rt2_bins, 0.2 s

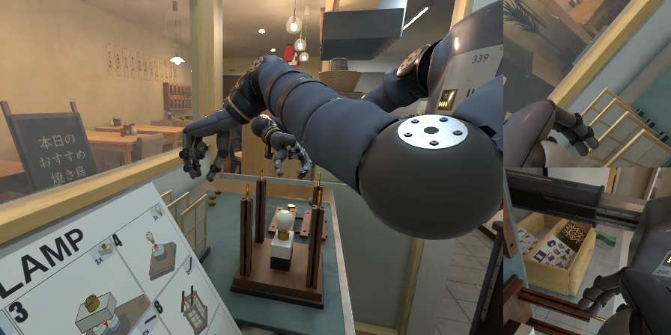R 409 -162 198, 12 86 -49, -99 16 3, 36, tips 15 21 124, 24 72 125, 6 73 125, -10 40 66, -21 39 59. L 602 17 239, 16 9 -98, -94 31 -12, 17, tips 15 -31 124, 24 -63 125, 6 -63 125, -10 -40 66, -21 -39 60. Base. Camera 482 520 380, 4 -97 -24, -100 -5 2

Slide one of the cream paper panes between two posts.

0 128 128 128 128 128 128 158 128 128 128 128 128 128 128 128 128 128 128 128 128 128 128 139 124 117 116 148 141 211 128 128 128 128 128 128 128 128 128 128 128 128 128 128 128 128 128 128
